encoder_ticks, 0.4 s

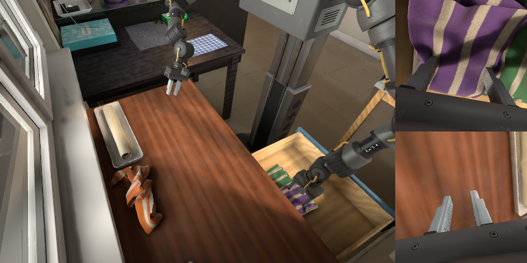R joints 38 43 -77 109 -36 -54 25, 466 -203 911, 47 16 -87, 88 -3 47, 31. L joints -4 52 -63 76 -11 -22 75, 200 460 683, 14 -1 -99, -5 -100 0, 75. Torso joints 940. Camera 783 602 1606, -32 -57 -76, -86 51 -1
2480,2535,1176,3290,1643,1433,2330,31,2005,2640,1337,2909,1923,1793,2898,75,940

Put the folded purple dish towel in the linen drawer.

2480,2535,1176,3291,1643,1433,2330,31,1998,2658,1342,2939,1920,1790,2906,75,940
